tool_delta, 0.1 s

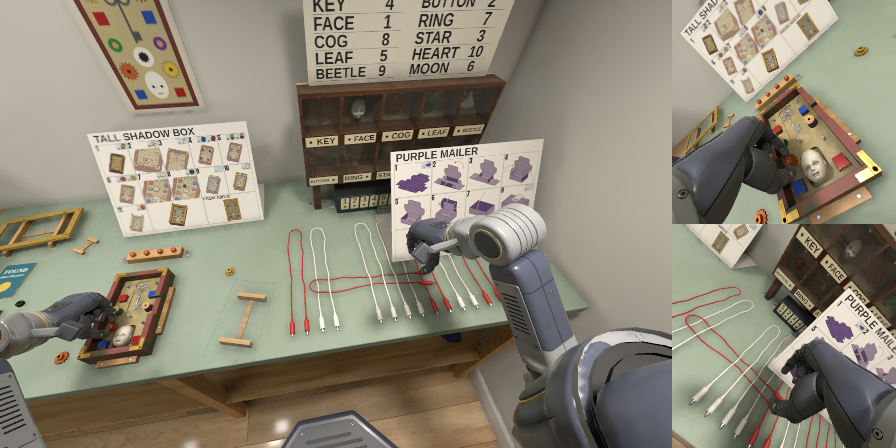R 181 475 333, 0 100 0, -31 0 95, 24, tips 15 19 124, 15 74 125, 7 43 74, -10 40 66, -21 39 59. L -511 583 230, 0 100 1, 13 1 -99, 7, tips 15 -31 124, 15 -62 125, 6 -45 67, -10 -41 60, -22 -40 55. Base. Camera 619, 0 73 68, 100 0 0

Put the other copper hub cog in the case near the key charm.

R500500500500500500501t500500500i500499500m500500500r500500500l500500500 L500499487500500500501t500502501i500498501m500502504r500500504l500501502
